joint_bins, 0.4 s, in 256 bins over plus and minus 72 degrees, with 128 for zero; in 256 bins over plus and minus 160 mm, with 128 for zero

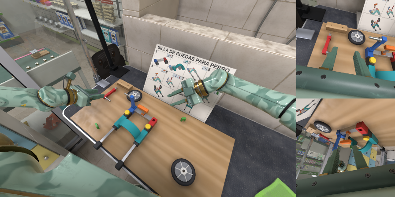R joints 82 14 -97 63 -63 63 50, 510 61 156, -22 74 -63, -70 -57 -43, 34. L joints 43 97 -80 122 -30 -16 -62, 419 411 147, 78 -24 -57, -28 -96 1, 40. Torso joints 347. Base. Head 22 50. Camera 134 29 599, 59 24 -77, 38 -93 0

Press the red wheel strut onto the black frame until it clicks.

128 128 128 128 128 128 128 78 139 116 121 103 66 141 183 93 128 128 128 128 128 128
